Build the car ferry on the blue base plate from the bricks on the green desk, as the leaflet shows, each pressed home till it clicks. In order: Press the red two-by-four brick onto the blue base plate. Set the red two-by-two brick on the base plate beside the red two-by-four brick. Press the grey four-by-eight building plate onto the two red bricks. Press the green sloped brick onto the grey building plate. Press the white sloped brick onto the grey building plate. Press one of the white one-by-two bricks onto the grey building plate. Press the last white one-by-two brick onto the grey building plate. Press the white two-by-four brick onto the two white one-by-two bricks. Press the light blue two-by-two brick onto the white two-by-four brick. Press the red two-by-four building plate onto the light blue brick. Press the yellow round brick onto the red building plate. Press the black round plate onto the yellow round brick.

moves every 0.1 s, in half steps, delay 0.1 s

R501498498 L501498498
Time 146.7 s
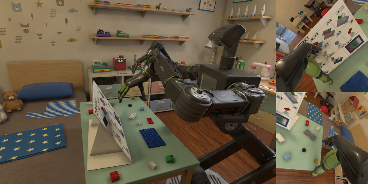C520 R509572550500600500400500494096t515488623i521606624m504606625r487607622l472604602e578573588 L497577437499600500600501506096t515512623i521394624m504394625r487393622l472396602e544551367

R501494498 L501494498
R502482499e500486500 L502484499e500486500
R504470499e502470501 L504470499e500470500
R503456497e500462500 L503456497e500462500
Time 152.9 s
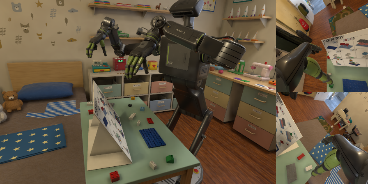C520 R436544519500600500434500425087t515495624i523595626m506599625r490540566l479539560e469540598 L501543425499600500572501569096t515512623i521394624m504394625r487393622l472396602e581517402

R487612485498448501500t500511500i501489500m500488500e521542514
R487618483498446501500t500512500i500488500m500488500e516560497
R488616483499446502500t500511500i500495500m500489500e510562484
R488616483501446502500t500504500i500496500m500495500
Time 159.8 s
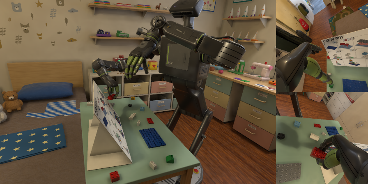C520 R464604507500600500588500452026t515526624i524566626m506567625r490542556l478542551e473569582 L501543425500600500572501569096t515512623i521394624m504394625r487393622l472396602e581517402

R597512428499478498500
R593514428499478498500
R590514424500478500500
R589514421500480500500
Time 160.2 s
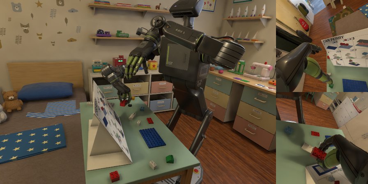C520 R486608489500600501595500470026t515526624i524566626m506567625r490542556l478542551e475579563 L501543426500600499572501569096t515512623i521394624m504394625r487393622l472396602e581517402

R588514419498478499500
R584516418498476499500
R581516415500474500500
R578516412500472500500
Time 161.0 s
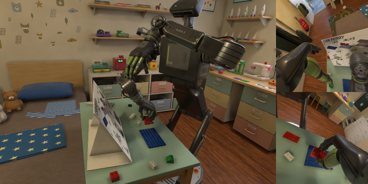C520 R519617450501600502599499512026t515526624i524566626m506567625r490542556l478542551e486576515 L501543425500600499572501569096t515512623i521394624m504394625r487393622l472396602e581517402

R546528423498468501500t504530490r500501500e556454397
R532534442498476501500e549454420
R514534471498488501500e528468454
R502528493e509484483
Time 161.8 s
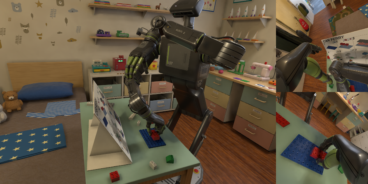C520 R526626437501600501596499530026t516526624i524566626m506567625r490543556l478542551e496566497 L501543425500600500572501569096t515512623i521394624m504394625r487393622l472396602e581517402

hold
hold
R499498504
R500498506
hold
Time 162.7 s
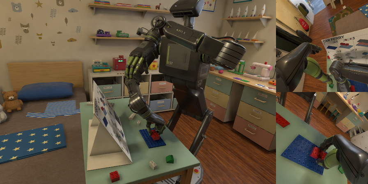C520 R526627437501600501596499529026t516526624i524566626m506567625r490543556l478542551e495567498 L501543425499600500572501569096t515512623i521394624m504394625r487393622l472396602e581517402

R498516499500502500500e505492490
R501508498e503492491
R504504499e504494493
R504502501e504494493
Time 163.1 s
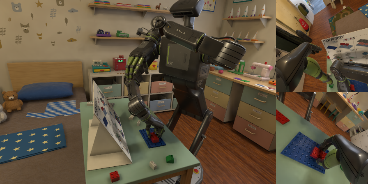C520 R526630436501600502596499528026t516526624i524566626m506567625r490543556l478542551e497565496 L501543425499600500572501569096t515512623i521394624m504394625r487393622l472396602e581517402

R504504501e506494494
R504506501e506496494
R502504501e505496494
hold
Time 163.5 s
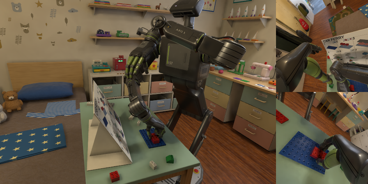C520 R526631436501600502596499528026t516526624i524566626m506567625r490543556l478542551e497564495 L501543425499600500572501569096t515512623i521394624m504394625r487393622l472396602e581517402

hold
R501510502t503533487i498482494m499485494
R501516502t503536485i498481493m499484493
R501520504
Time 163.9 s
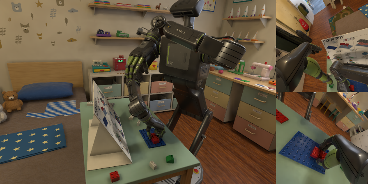C520 R526631436501600502596499528025t516526624i524566626m506567625r490543556l478542551e497564495 L501543425499600500572501569096t515512623i521394624m504394625r487393622l472396602e581517402

R501524504499500502500m499483493
R503524503499500509500
R504518505497500511500
R499518502501500496500
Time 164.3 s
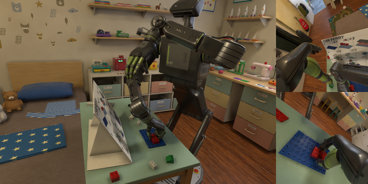C520 R527632436496600500596503528025t516525624i525565625m506565624r490543556l478542551e497564495 L501543426499600499572501569096t515512623i521394624m504394625r487393622l472396602e581517402

R492518500507500481500
R496518501501500498500
R506518505495500516500
R501518504499502502500
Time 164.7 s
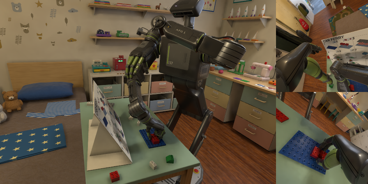C520 R527632436498600500596502529025t516525624i525565625m506566624r490543556l478542551e498565495 L501543425499600500572501569096t515512623i521394624m504394625r487393622l472396602e581517402

R494518502505502482500
R497518503502500493500
R504518505497500511500
R504510505
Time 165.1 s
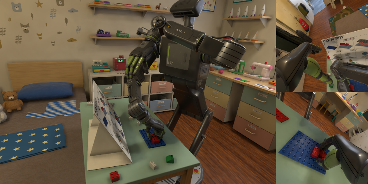C520 R526632435502600501596498529025t516526624i525566625m506567625r490543556l478542551e499565494 L501543426499600499572501569096t515512623i521394624m504394625r487393622l472396602e581517402

R501502504500500500500
R499500502501500496500
hold
hold
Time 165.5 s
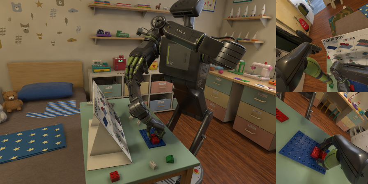C520 R526632435501600501596499528025t516526624i525566625m506566625r490543556l478542551e498565495 L501543425499600500572501569096t515512623i521394624m504394625r487393622l472396602e581517402

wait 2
Lr500502500
Li501500500m501500500r500520501l501508504
Li502500500r501552487l503537506
Li502500500m502500500r502561457l507560486
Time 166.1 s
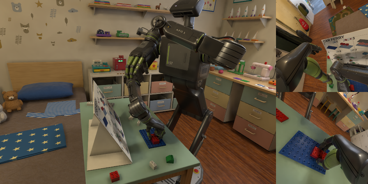C520 R526632435501600501596499528025t516526624i525566625m506566625r490543556l478542551e498565495 L501543425499600500572501569096t515512623i521394624m504394625r487400622l472398603e581517402

Lr502539448l506551460
Lr501511464l507523456
Lr501501489l501504476
Lr500500498l500500492
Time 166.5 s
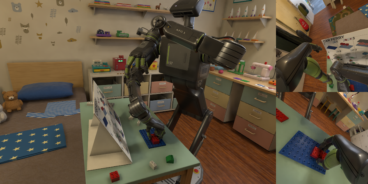C520 R526632435501600501596499528025t516526624i525566625m506566625r490543556l478542551e498565495 L501543425499600500572501569096t515512623i523394624m506394625r490460571l479462571e581517402

Rt502528491i497486496m500487495 L499502498t500495501i500507501m500506500r500500497l500499495
Rt501510498i499495499m500495499 L493528477500504500500t500488501i500515501m500512500
R501500504t500499500i500501500m500501500 L488558454500510500500t500486501i501514501m500512500
R501494504t500497500i501503500m500503500 L486580440500512500500t500487500i501511500m500512500
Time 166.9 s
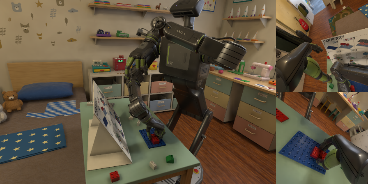C520 R527632435501600501596499528027t516524624i524566625m506567625r490543556l478542551e498565495 L500547422500600500574501567084t515503624i523407626m506403625r490460567l479461560e584521401

R499484504t500496500i501505500m500505500 L484590434500512500500t500488500i500511500m500512500
R499468504t500491500i500511500m500511500r500500503l501498502 L486594433500512500500t500488500i500510500m500512500
R496458507500502500500t500493500i499508500m500508500r500499504l501497503e472478504 L488594433498512501500t500495500i500501500m500502500e525546494
R480452525500508500500t500496500m500504500r500498507l500498506e445478525 L487594431498512501500t501480498i499508499m500508499r500499498l500500498e520542498
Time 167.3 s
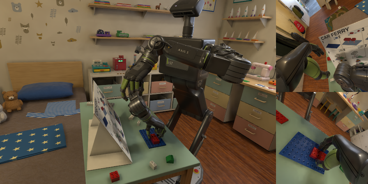C520 R527628436501600501596499528043t516517624i525575625m506576625r490543558l479540552e494563496 L496567407500600500580499560054t515488624i524419626m506418625r490460566l479461560e589532399

R464450547500516500500t499500500 L485592431499512502500t500497500i500503500m500503500r500500499l500501500e511540501
R445458567500524500500r500501503l500500503 L482594434501512502500t501481496i499513498m500513497r500500498l500500499
R432468579500528500500r500500502l501500502 L476596436500512500500t499507500i500498500m500500501r500500501l500500501
R429472582500528500500 L470596442498512501500t499508501m500498501
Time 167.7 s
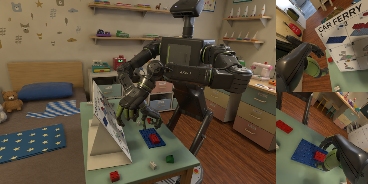C520 R517618446500600501599500515047t515516624i524577625m506577625r490542564l478539558e476562513 L493588391500600501585499552031t516473623i523428625m506426624r490460565l478461559e589541400

R430472584500528500500l500500502e437488607 L466598450499512502500
R435474581500528500500r500499501l500500501e447484606 L466596458499512502500
R441476572500526500500e460484596 L469592466499510502500
R465486544500516500500 L477580480498508501500
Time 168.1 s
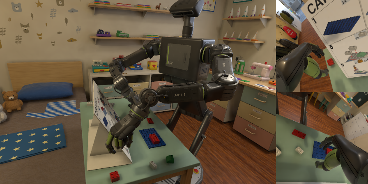C520 R504613462500600500600500496046t515516624i524577625m506577625r490541565l479539559e465559532 L486607381500600500589499545047t515484624i523422625m506422625r490460566l478461560e583548404

R488494514 L486560490
L494534495
L500508500501500502500
L501496502
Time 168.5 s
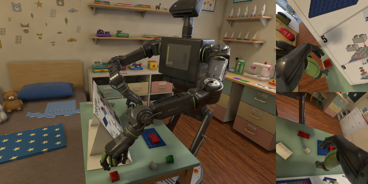C520 R499612467500600500599500489046t515516624i524577625m506577625r490540566l479539559e463558539 L482621377501600500591499542048t515484624i523422625m506422625r490460566l478461560e575555410

hold
L501500502
L496518493
L493538485500498500500
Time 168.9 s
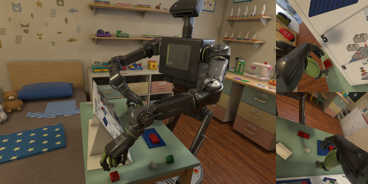C520 R499612467500600500599500489046t515516624i524577625m506577625r490540566l479539559e463558539 L482621377500600500591500542048t515484624i523422625m506422625r490460566l478461560e575555410

L497544490
L502538499t500498500m500501500
L503526503t501493499i500502500m500503499r500500499l501500499
L503518503t500498500i501500500m500501500r500500501l501500500
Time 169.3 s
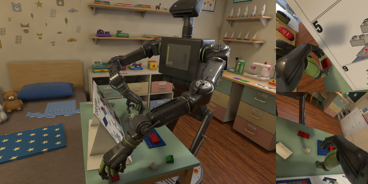C520 R499612467500600500599500489046t515516624i524577625m506577625r490540566l479539559e463558539 L481629375500600500590500543047t515484624i523422625m506422625r490460566l478461560e569559416

Lt500501500i500502500r500500501
hold
L503496503
Lt500496500i500505500m500505500
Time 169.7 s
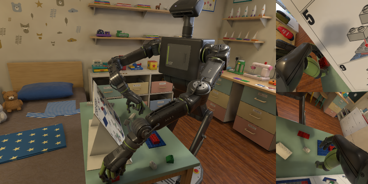C520 R499612467500600500599500489046t515516624i524577625m506577625r490540566l479539559e463558539 L481632375500600500590500543044t515482624i523424625m506423625r490460567l479461560e567560417

hold
Lt500496500i500505500m500505500
Lt500496500i500505500m500505500
Lt500496500i500505500m500505500
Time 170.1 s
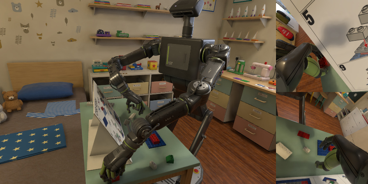C520 R499612467500600500599500489046t515516624i524577625m506577625r490540566l479539559e463558539 L481632375500600500590500543035t515479624i523428625m506428625r490460567l479461560e567560417

Lt500496500i500505500m500505500
Lt500501500i500505500m500505500
Lt501490498i500504499m500504498r500500498l500500499
Lt502477494i499508497m500508496r500500497l500500497
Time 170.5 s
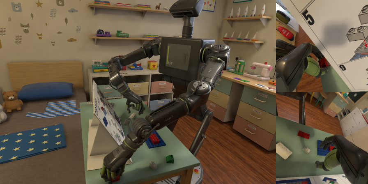C520 R499612467500600500599500489046t515516624i524577625m506577625r490540566l479539559e463558539 L481632375500600500590500543029t515477625i524433626m506433626r490460567l479461560e567560417

Lt503468489i498512496m500512495r500500497
L502490501t503471490i498513496m499513495r500500497l501500497
L502480501t503471490i498515496m499515495r500500497
L502462501m499515494r500500497l501499498
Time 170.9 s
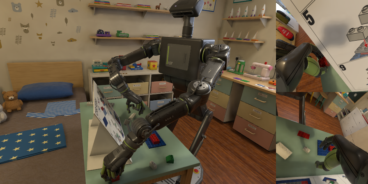C520 R499612467500600500599500489046t515516624i524577625m506577625r490540566l479539559e463558539 L481632375500600500590500543026t515474624i523433625m506433625r490460563l479461557e567560417

L501444502r500500497l500500498
L502450501
L503474503r500499497l500500498
hold
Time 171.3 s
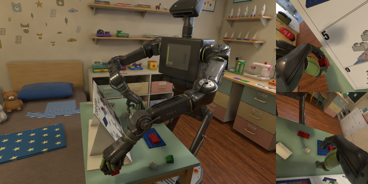C520 R499612467500600500599500489046t515516624i524577625m506577625r490540566l479539559e463558539 L481623375500600500590500543026t515474624i523433626m506434625r490460560l479461554e571556413

hold
Lt502471490r500499499l500499499
hold
L503494503
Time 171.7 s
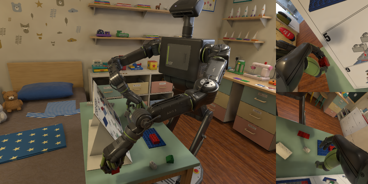C520 R499612467500600500599500489046t515516624i524577625m506577625r490540566l479539559e463558539 L481622375500600500590500543026t515474624i523434625m506434625r490459557l478460552e572556412

L504494505r499499499l500499499
Le498492499
hold
hold
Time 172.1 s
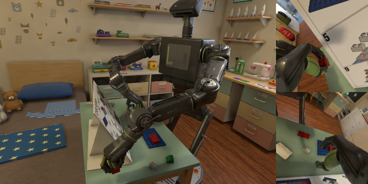C520 R499612467500600500599500489046t515516624i524577625m506577625r490540566l479539559e463558539 L481622375500600500590500543026t515474624i523434625m506434625r490458556l478459551e572555412

hold
R499496504500502500500 L526474515
R498496507 L551454530500502500500
R500496506500502500500 L577460546500504500500
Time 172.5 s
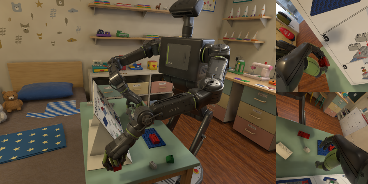C520 R498612468500600500599500488046t515516624i524577625m506577625r490540566l479539559e463558540 L484619377500600500591500542026t515474624i523434625m506434625r490458556l478459551e576554409

L591482564502506499500
L594498576502506499500
L584502585502506499500
L570504598502506499500e565504495
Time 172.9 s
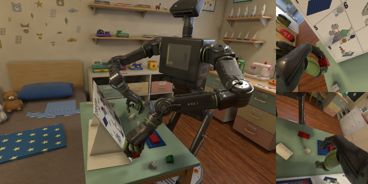C520 R499611468500600500599500487046t515516624i524577625m506577625r490540566l479539559e463558540 L503616391500600500592500539026t515474624i523434625m506434625r490458556l478459551e599553401

L552506608502506499500e542508500
L538506616502506499500
L528504619502506499500
L524504618502506499500
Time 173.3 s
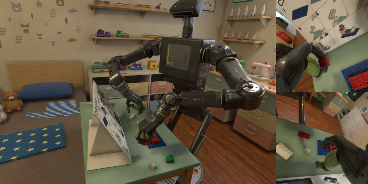C520 R498611468500600500599500487046t515516624i524577625m506577625r490540566l479539559e463558540 L514617417499600501594501534026t515474624i523434625m506434625r490458556l478459551e610557402

L525506618501506498500
L527508615501506498500e482532516
L528512613500506500500e479534519
L525522595500504500500
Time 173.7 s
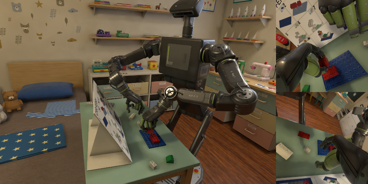C520 R498611468500600500599500487046t515516624i524577625m506577625r490540566l479539559e463558540 L520620442500600501595500530026t515474624i523434625m506434625r490458556l478459551e607564405

L520532573502504499500
L510532541
L505530515
L503518503
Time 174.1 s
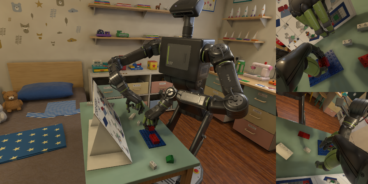C520 R498611468500600500599500487046t515516624i524577625m506577625r490540566l479539559e463558540 L522627452500600502596499529026t515474624i523434625m506434625r490458556l478459551e606571410

hold
hold
L500498500
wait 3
L500498500
R502498499
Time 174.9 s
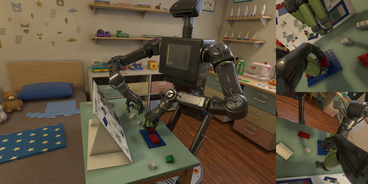C520 R498611468500600500599500487046t515516624i524577625m506577625r490540566l479539559e463558540 L522627452500600502596499529026t515474624i523434625m506434625r490458556l478459551e606571410

L500498500
hold
hold
L498504501499496502500
L498510499499494504500
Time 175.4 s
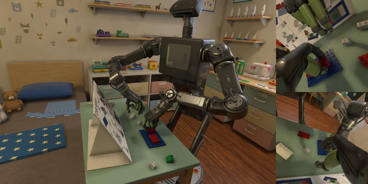C520 R498611468500600500599500487046t515516624i524577625m506577625r490540566l479539559e463558540 L522627452500600502596500529026t515474624i523434625m506434625r490458556l478459551e606572410

L498510499
L499506496
L499506496
L499508496
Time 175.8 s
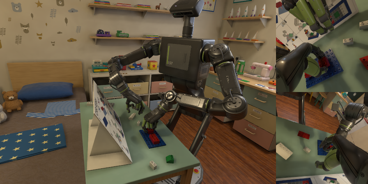C520 R498611468500600500599500487046t515516624i524577625m506577625r490540566l479539559e463558540 L521630451498600502595501531026t515474624i523434625m506434625r490458556l478459551e606573411

L499510498
L502512501
L502516501
L502520501
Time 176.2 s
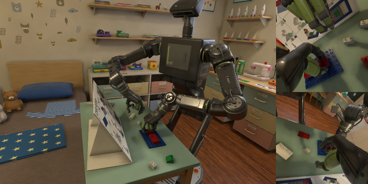C520 R499611468500600500599500487046t515516624i524577625m506577625r490540566l479539559e463558540 L521631451498600502595502531026t515474624i523434625m506434625r490458556l478459551e606573411

hold
hold
L504510501
L504502501
